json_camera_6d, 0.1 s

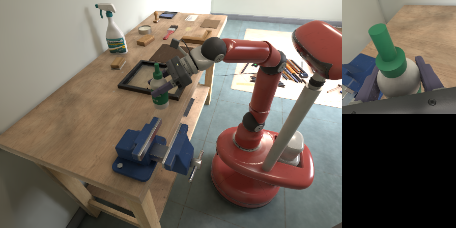R -58 -87 638, -85 49 20, -23 -68 69, 54. Camera 1424, -5 -71 -71
{"arm": {"position": [-0.058, -0.087, 0.638], "rotation": [-0.475, -0.544, -0.692, -0.233, -0.680, 0.695], "gripper": 0.054}}

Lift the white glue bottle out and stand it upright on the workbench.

{"arm": {"position": [-0.075, -0.079, 0.676], "rotation": [-0.481, -0.560, -0.674, -0.180, -0.690, 0.701], "gripper": 0.050}}
